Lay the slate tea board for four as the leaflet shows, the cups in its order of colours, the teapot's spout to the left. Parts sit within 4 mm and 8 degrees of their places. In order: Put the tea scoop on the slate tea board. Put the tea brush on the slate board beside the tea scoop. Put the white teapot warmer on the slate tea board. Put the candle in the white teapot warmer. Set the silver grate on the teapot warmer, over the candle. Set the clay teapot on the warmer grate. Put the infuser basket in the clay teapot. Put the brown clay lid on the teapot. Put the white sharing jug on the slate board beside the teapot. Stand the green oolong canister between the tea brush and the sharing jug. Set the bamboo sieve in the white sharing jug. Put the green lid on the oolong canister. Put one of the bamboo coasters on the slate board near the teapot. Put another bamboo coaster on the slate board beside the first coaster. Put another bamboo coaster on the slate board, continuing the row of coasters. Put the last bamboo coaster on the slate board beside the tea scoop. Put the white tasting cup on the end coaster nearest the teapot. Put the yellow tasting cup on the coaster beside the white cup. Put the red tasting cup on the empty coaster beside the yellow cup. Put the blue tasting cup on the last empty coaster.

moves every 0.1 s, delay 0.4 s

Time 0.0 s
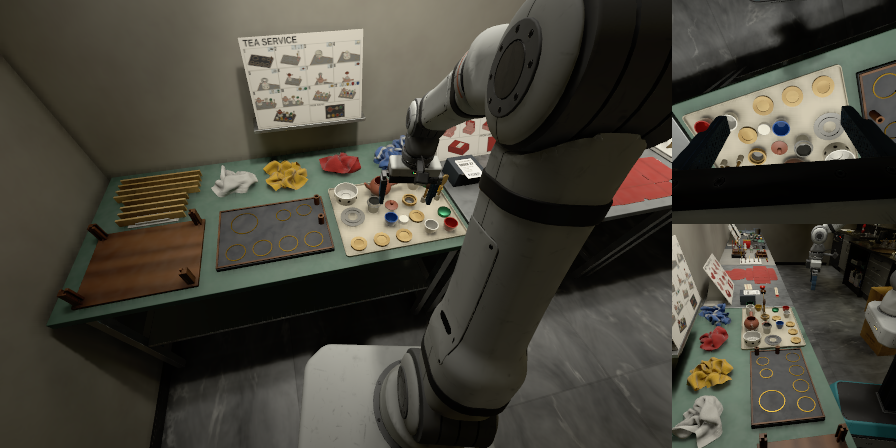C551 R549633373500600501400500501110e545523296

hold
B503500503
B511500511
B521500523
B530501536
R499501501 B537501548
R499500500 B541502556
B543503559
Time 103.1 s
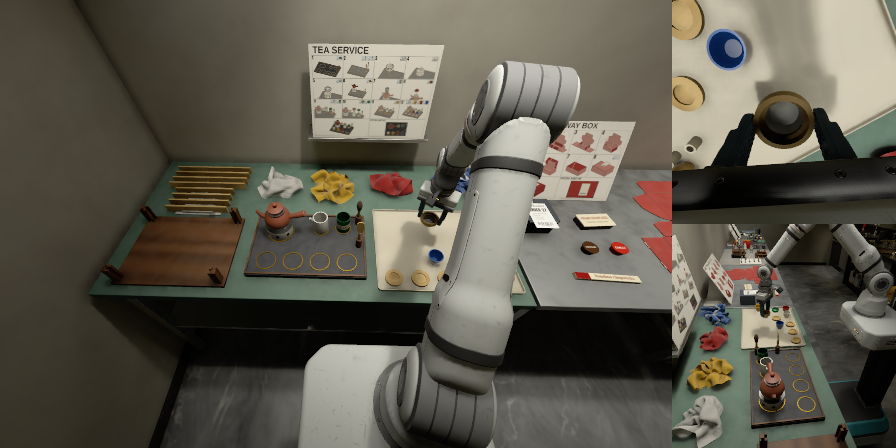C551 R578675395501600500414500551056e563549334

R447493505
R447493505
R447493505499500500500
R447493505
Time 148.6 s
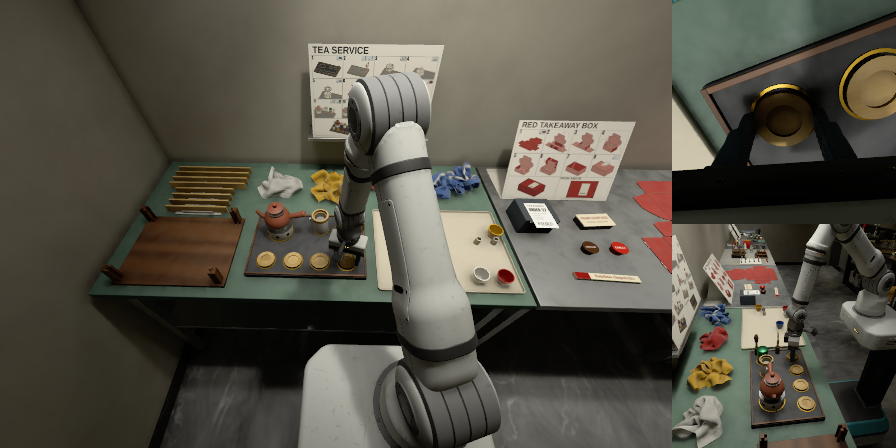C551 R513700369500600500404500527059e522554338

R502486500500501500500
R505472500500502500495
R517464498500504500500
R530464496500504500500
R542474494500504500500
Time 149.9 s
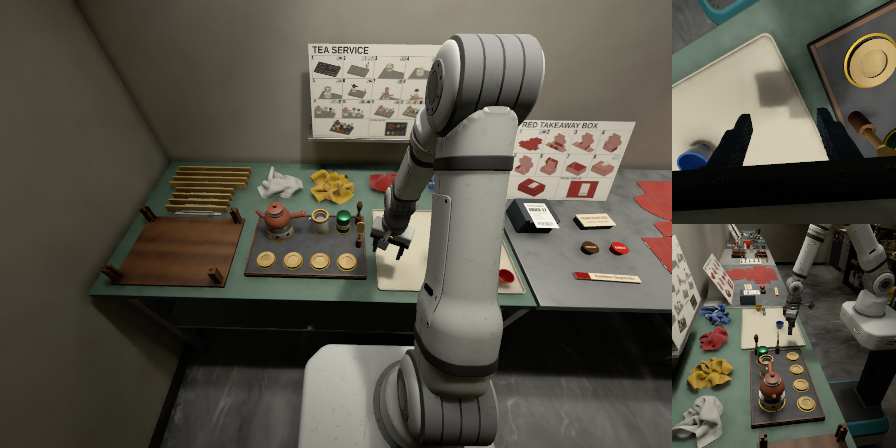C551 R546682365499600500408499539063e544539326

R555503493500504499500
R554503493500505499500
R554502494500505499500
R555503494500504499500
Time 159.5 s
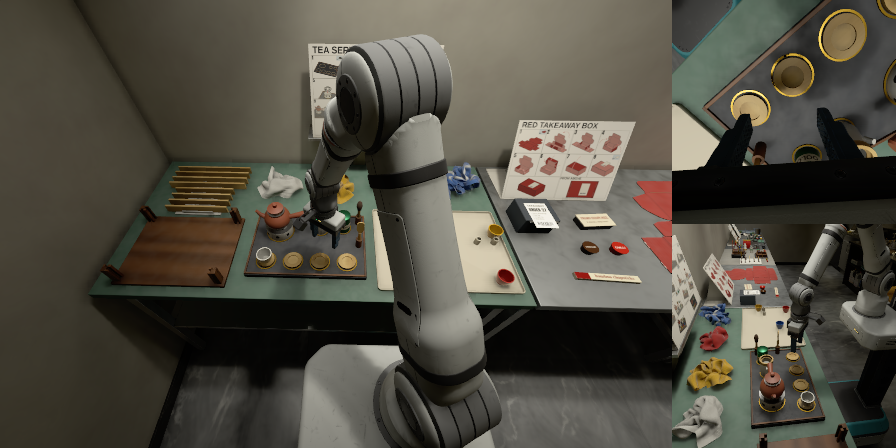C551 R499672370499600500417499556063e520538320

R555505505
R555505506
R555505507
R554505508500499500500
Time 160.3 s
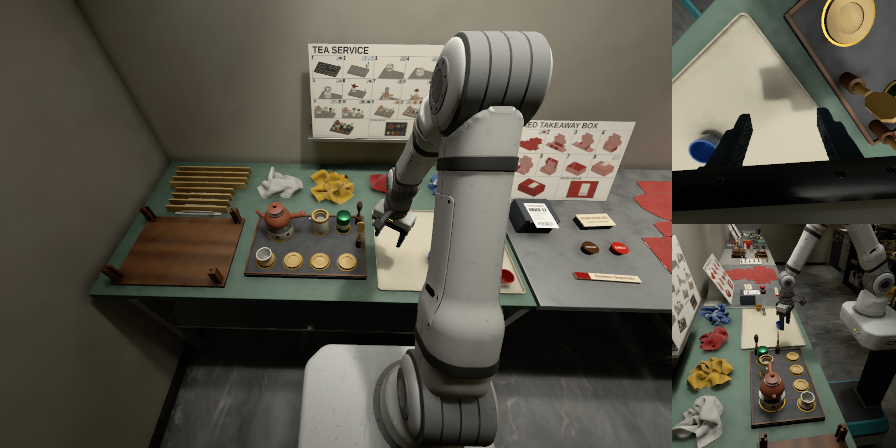C551 R544676374499600500417500555063e546539325

R554505513
R554505514
R554505514
R553505514500499499500
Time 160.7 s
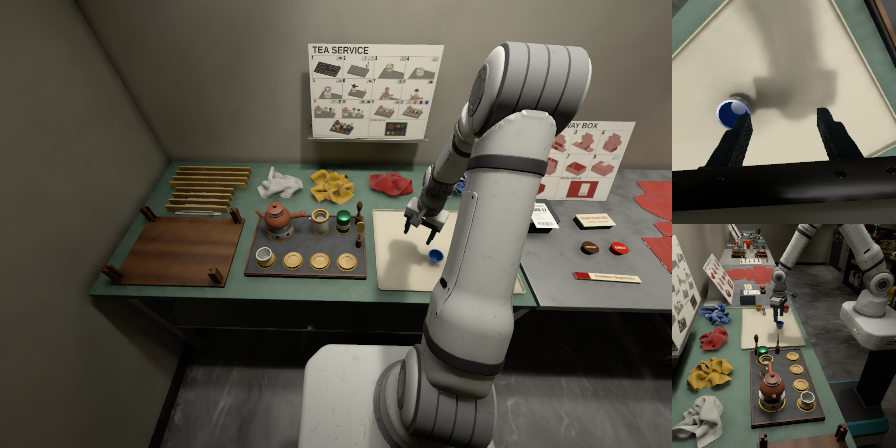C551 R571678379499600500416499554063e559543328

R553505514
R553505515
R553506515501499500500
R553507515
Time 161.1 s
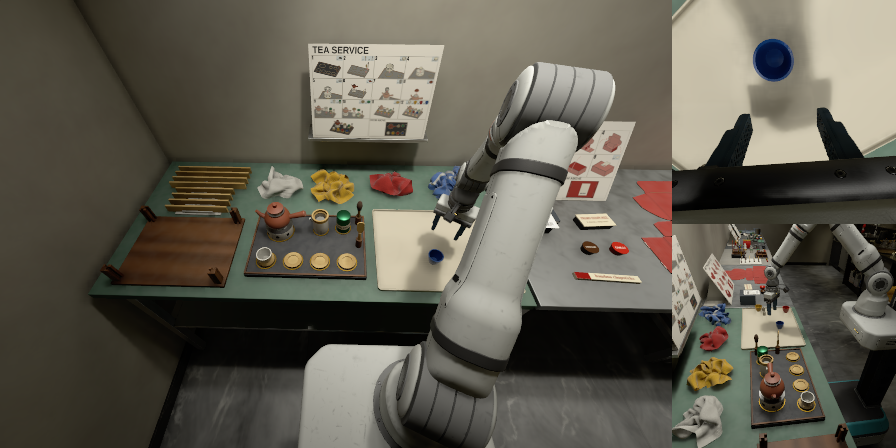C551 R595680385499600499416500554063e572550331

R552508515
R551510516
R548512515
R536515511500499499500
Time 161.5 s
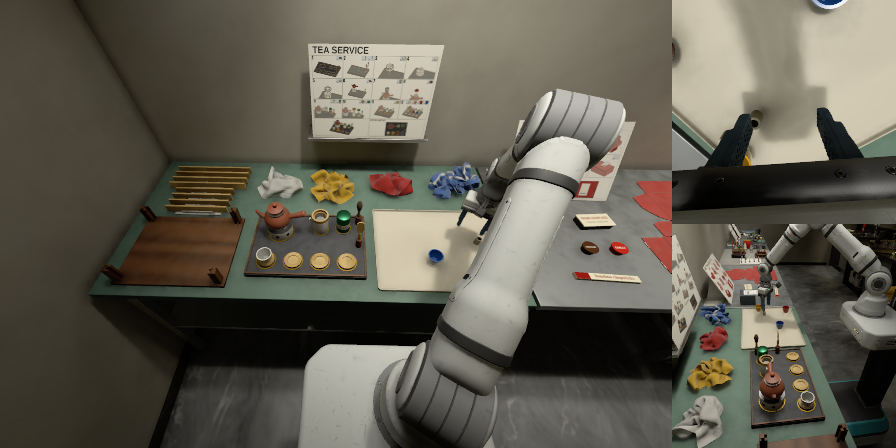C551 R618682391499600499415500552063e585559334

R522515507
R509509503
R503502501
hold
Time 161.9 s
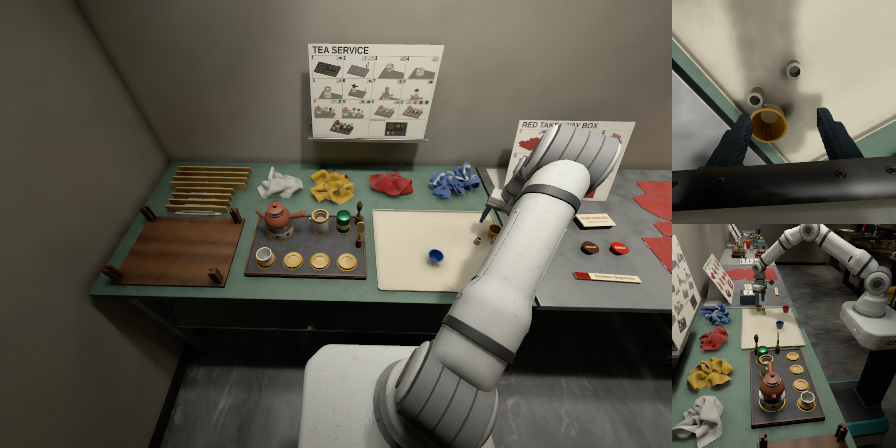C551 R638686397499600500415499552063e597575337

hold
R499513500
R499524500501500500500
R499521500
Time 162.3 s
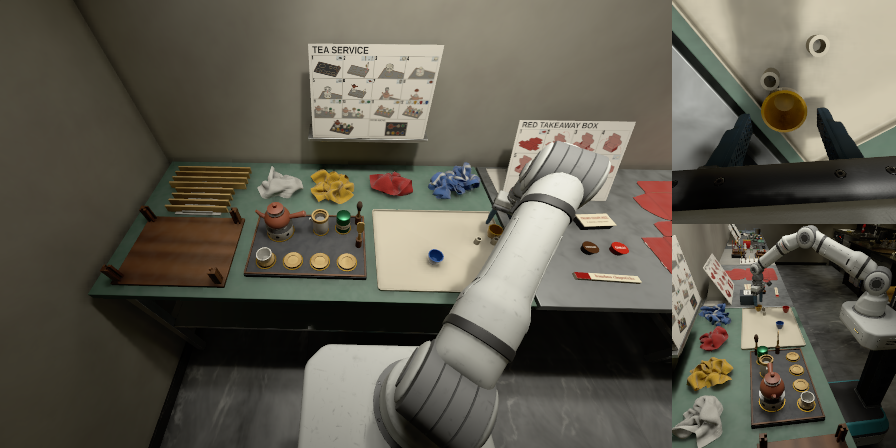C551 R647691400500600499414500551063e600581338

R500509500
hold
R500501500
R500501500500500500477
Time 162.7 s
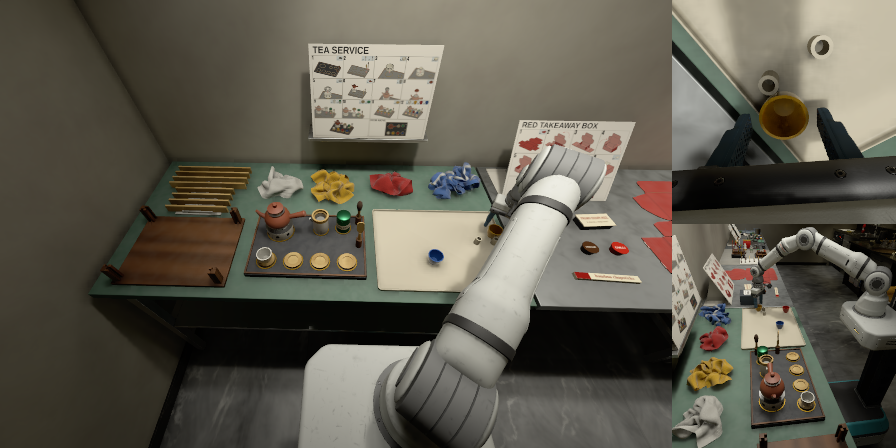C551 R647696400500600500414500551063e601585339

hold
hold
hold
hold
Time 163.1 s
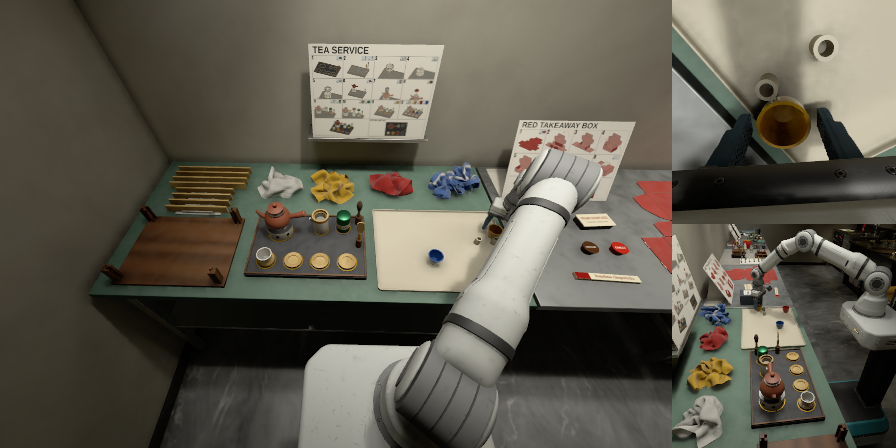C551 R647699400500600500414500551063e601586340

hold
hold
hold
R498487499
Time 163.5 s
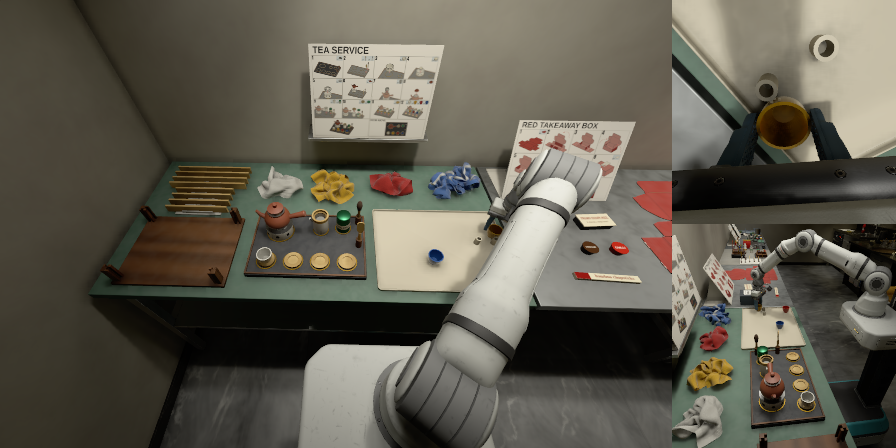C551 R647699400500600500414500551050e601586340

R494473498
R482465494
R469466489
R458474485
R452482483
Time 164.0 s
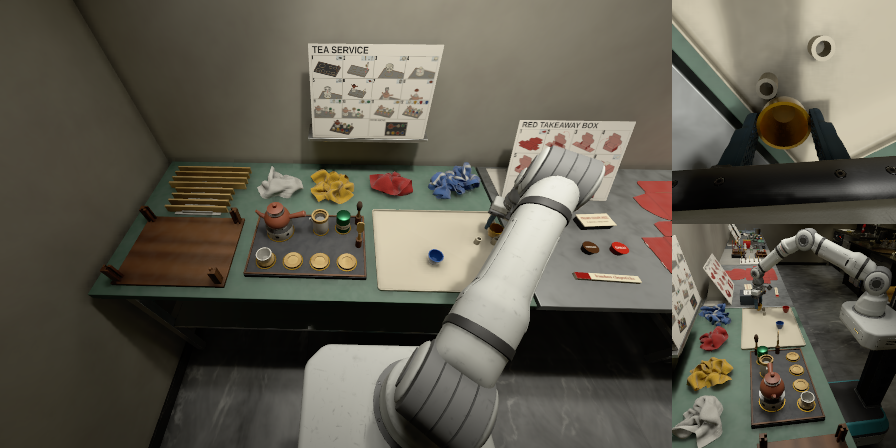C551 R646697400500600500414500551048e600584339

R449489482
R447494482
R447497483
R447498483
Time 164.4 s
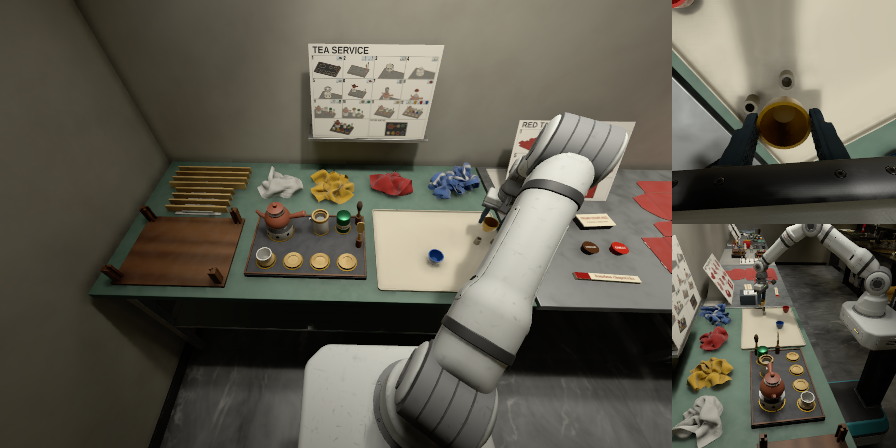C551 R631683395500600501414500551048e593567335

R447499483
R447500484
R447501485
R447501486
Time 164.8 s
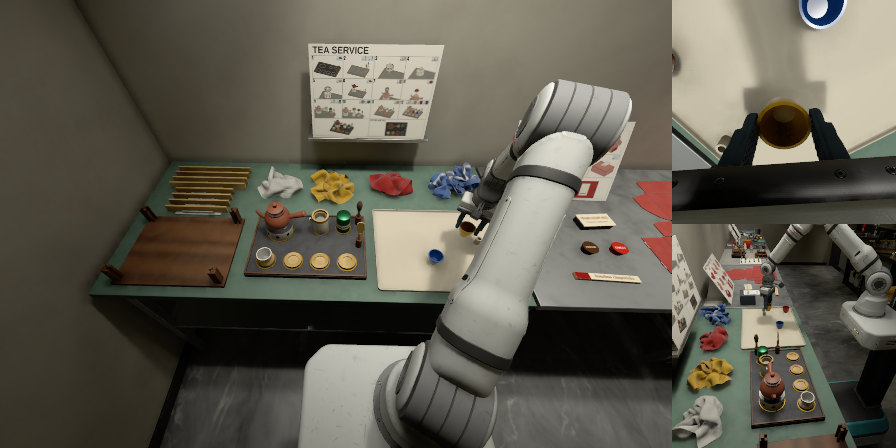C551 R608680387500600501414500551048e581554332

R447501487
R446501488
R446500489
R446500490
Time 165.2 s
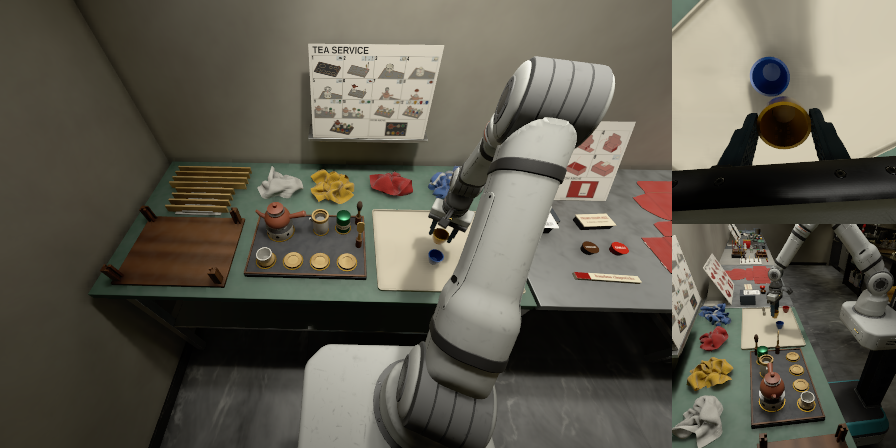C551 R585681380500600501414500551048e569547330

R446501491
R446501492
R445501494499500500500
R445501496
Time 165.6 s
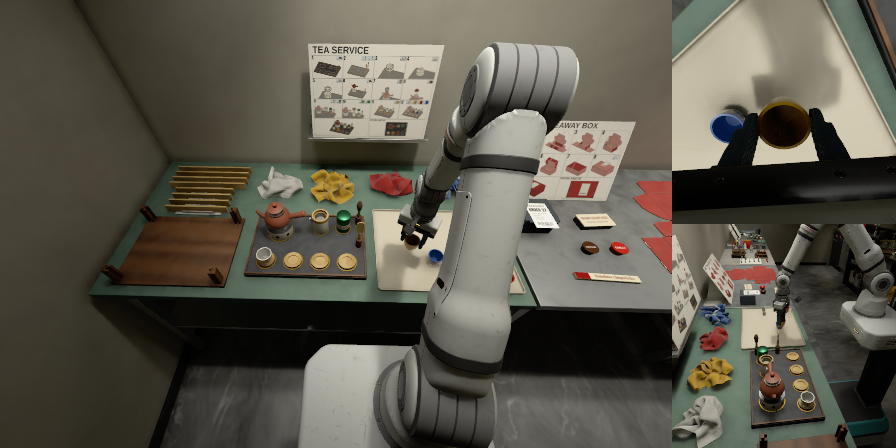C551 R561681375500600501414500551048e556542329

R445501496
R445501497
R445501498
R445501499
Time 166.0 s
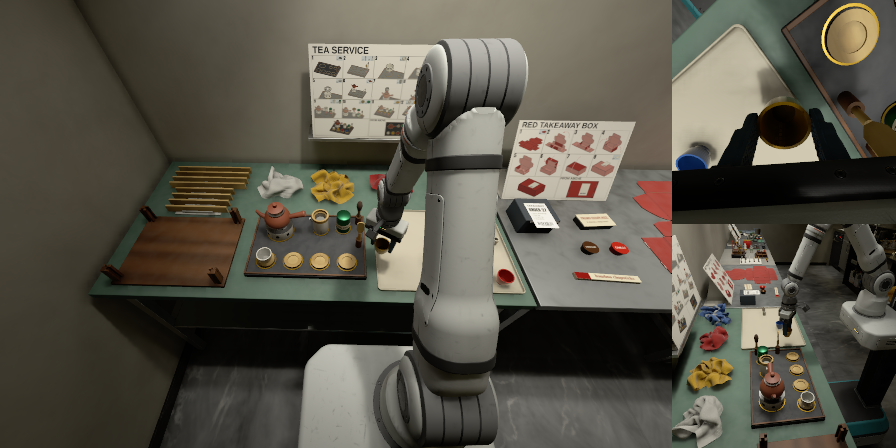C551 R537682371501600500414501551048e541541328

R445502499
R445502500
R445503500
R445504500
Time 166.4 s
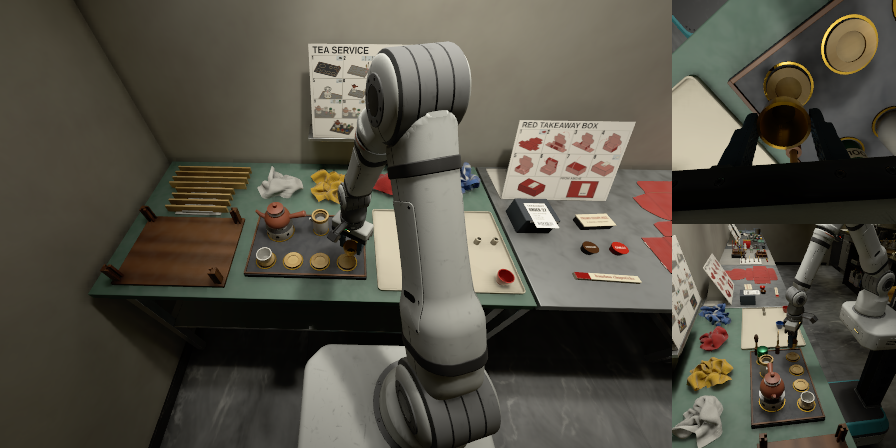C551 R513682369501600500414501551048e527542327

R446507501
R450510501
R462512501
R476512501
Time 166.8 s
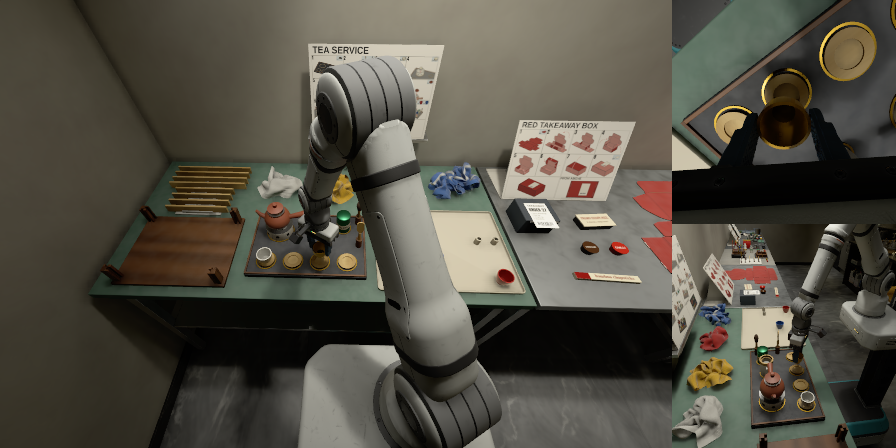C551 R489683369501600500414501551048e513545326

R490508500
R497503500
hold
hold
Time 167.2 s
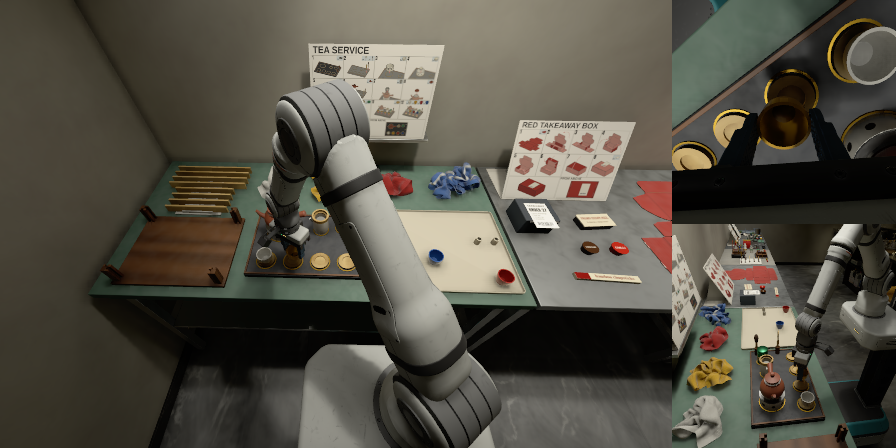C551 R470688369500600500414501551048e501552326

R502505501
R502510501
R501510501
R500507500
R500504500
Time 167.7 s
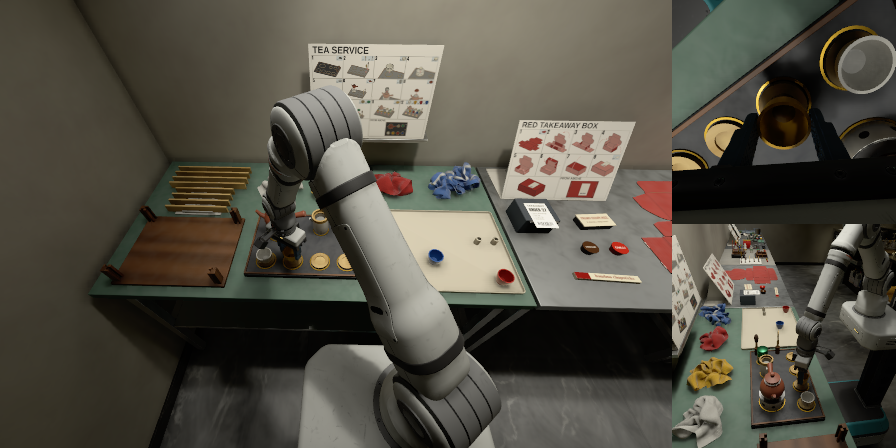C551 R468690369500600500414500551048e498554326

R500502500500499500512
hold
hold
hold
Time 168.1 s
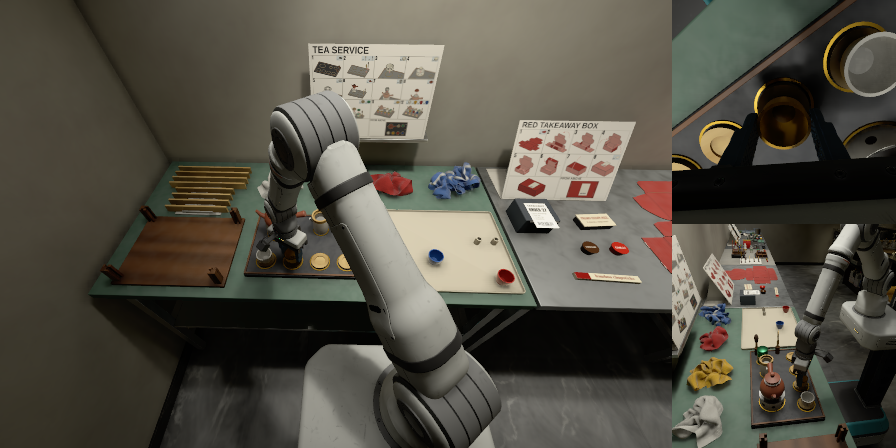C551 R468693369500600500414500551048e498557328

hold
hold
hold
hold
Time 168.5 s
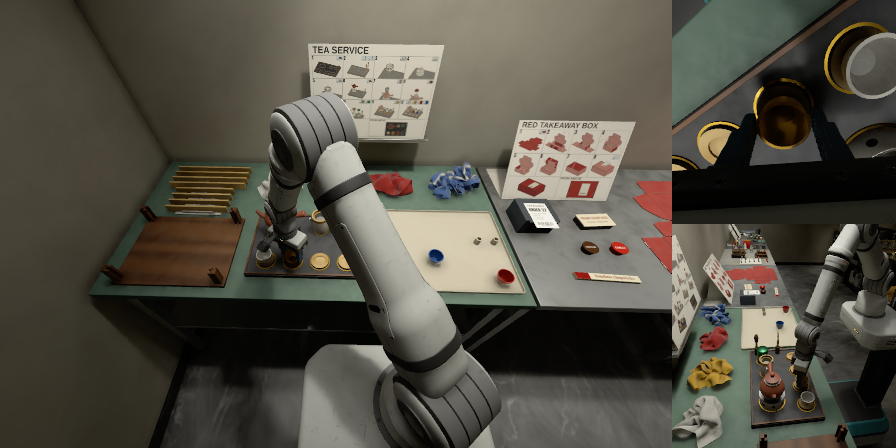C551 R468694369500600500414500551053e497557329

R503486499
R507472499500500500503
R521467498
R535469496500499500500
R546477496
R551486495
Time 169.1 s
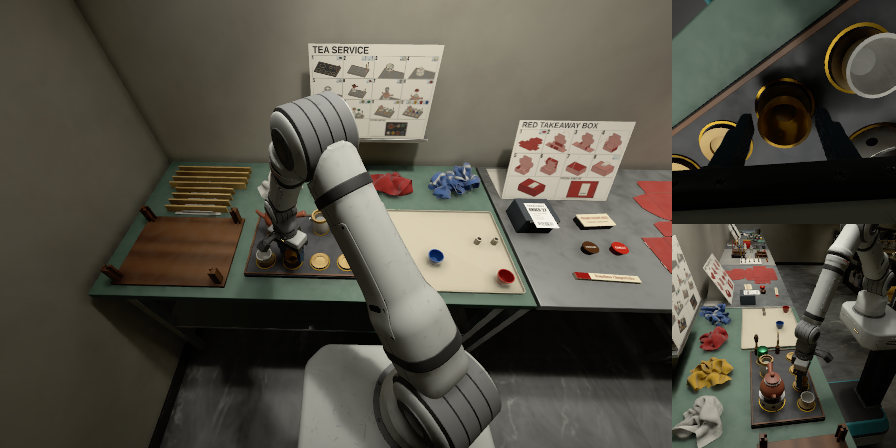C551 R469692369500600499414500551060e498556327

R554493494
R555497494500499500500
R555499494
R555501495500499499500
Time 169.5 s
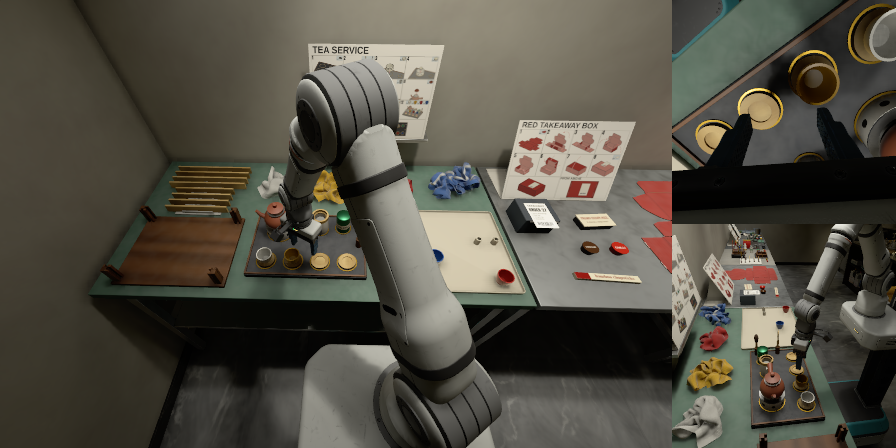C551 R482679368500600500413500550063e509544322

R554502495
R555503494
R555503494500499500500
R555503495
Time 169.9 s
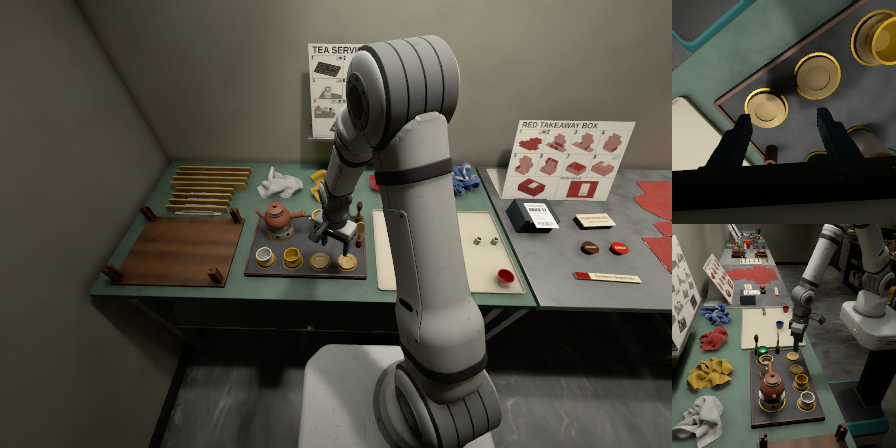C551 R506677366499600500413499549063e523539321

R555503495
R555503495500499499500
R555503495
R555504495
